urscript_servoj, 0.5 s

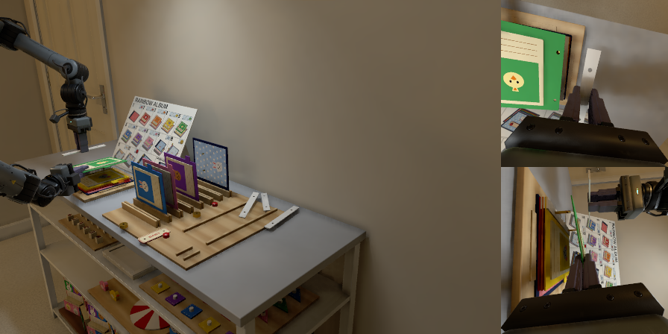R joints -23 1 -21 74 -11 36 69, 344 -4 86, 87 49 -2, -4 11 99, 5. L joints 65 31 -103 90 -64 -22 146, 418 160 112, 1 0 -100, 1 100 0, 19. Torso joints 635. Base. Camera -179 -1315 555, 67 66 -34, 70 -72 -1
servoj([-0.4084, 0.0135, -0.3672, 1.2848, -0.1992, 0.6252, 1.1981]) # right
rq_move(241) # right
servoj([1.1296, 0.5449, -1.7894, 1.5730, -1.1100, -0.3795, 2.5438]) # left
rq_move(203) # left
set_torso([0.635])
set_base([0.000, 0.000, 0.0000])

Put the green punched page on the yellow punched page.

servoj([-0.3939, 0.0159, -0.3705, 1.2594, -0.2051, 0.6372, 1.1985]) # right
rq_move(255) # right
rq_move(216) # left
